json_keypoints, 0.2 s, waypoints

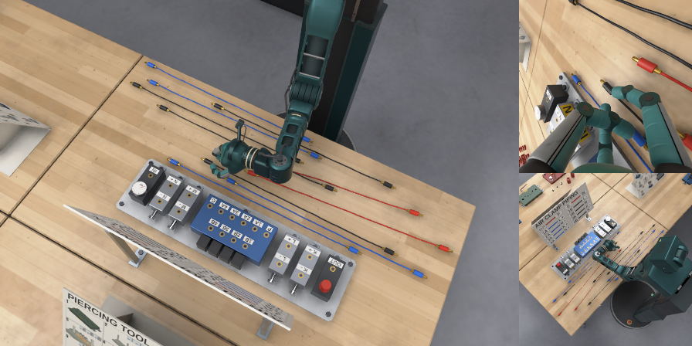R 466 -142 44, 2 -67 -74, -2 74 -67, 30, tips 0 30 106, 17 10 152, -17 10 152. Base. Camera 975 245 1233, -40 -19 -90, -46 89 2
{"arm": {"points": [462.8, -62.1, 132.8, 466.1, -160.9, 60.3, 465.1, -123.8, 27.0], "thumb": [0.0, 30.0, 106.3], "index": [17.2, 9.9, 152.5], "middle": [-17.2, 9.9, 152.5]}, "base": [0.0, 0.0, 0.000]}

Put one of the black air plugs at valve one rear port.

{"arm": {"points": [463.2, -66.8, 129.0, 466.0, -165.2, 56.1, 465.3, -128.5, 23.2], "thumb": [0.0, 29.9, 106.3], "index": [17.2, 9.7, 152.9], "middle": [-17.2, 9.7, 152.9]}}
